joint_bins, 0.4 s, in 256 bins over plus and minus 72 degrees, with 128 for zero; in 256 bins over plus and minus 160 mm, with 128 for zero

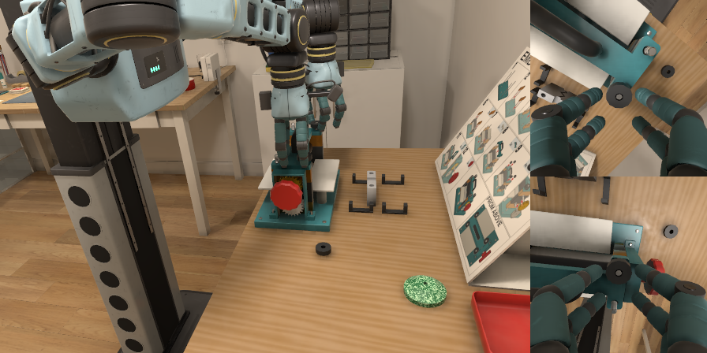R joints 108 34 -112 115 -81 74 -20, 402 -91 944, 1 0 -100, 12 -99 0, 34, tips 18 -25 131, 19 25 131, -19 23 131, -19 -23 131. L joints 85 35 -87 107 -94 91 -166, 435 91 944, 0 0 -100, -54 84 0, 34, tips 19 25 131, 19 -25 131, -19 -23 131, -19 24 131. Torso joints 693. Base. Camera 546 -757 1257, -26 85 -46, 96 24 -10

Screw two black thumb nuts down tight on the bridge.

125 129 130 124 127 130 47 76 128 128 128 128 128 128 128 128 128 128 128 128 126 132 130 134 127 129 205 78 128 128 128 128 128 128 128 128 128 128 128 128 128 128 128 128
